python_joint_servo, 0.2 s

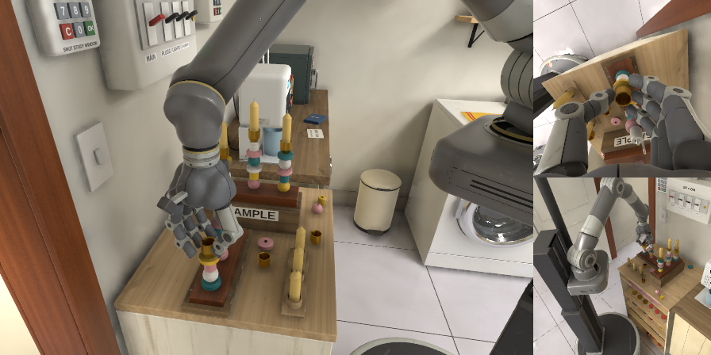R joints -52 46 3 95 -15 45 27, 400 475 143, 0 0 -100, 95 30 0, 24, tips 0 -23 176, 30 19 178, 0 25 179, -30 18 177. Torso joints 891. Base. Camera -43 728 564, 65 -59 -48, -66 -75 2
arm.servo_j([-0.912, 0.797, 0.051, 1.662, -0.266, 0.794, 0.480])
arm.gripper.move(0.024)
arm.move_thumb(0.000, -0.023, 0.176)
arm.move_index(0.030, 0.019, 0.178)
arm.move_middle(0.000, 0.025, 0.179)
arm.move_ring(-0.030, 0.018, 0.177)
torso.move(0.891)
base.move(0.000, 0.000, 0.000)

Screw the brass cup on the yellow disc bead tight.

arm.servo_j([-0.912, 0.798, 0.050, 1.660, -0.266, 0.795, 0.481])
arm.gripper.move(0.028)
arm.move_thumb(0.000, -0.025, 0.176)
arm.move_index(0.030, 0.022, 0.178)
arm.move_middle(0.000, 0.027, 0.179)
arm.move_ring(-0.030, 0.020, 0.177)
